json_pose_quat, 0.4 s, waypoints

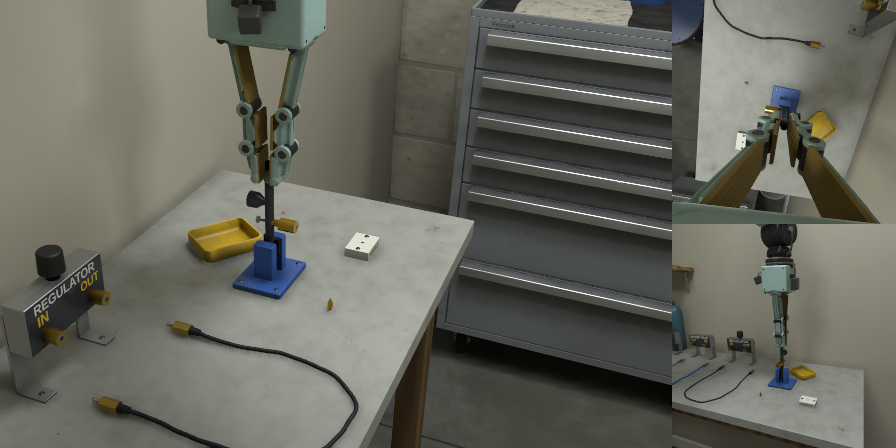R 780 -370 172, 0 0 -100, 100 5 0, 12. Camera 373 479 606, 30 -82 -48, -93 -36 3
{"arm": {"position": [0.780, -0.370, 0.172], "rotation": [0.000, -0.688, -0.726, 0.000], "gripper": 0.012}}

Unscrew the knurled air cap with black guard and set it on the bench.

{"arm": {"position": [0.779, -0.370, 0.172], "rotation": [0.000, -0.419, -0.908, 0.000], "gripper": 0.000}}
